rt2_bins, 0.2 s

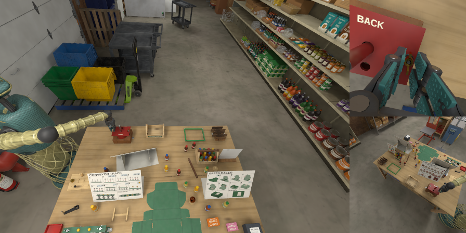R 708 239 182, 0 0 -100, -97 -23 0, 18. Base. Camera 1469 -595 1518, -9 66 -75, 98 20 6

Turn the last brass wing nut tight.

0 144 139 126 128 128 128 255 128 128 128
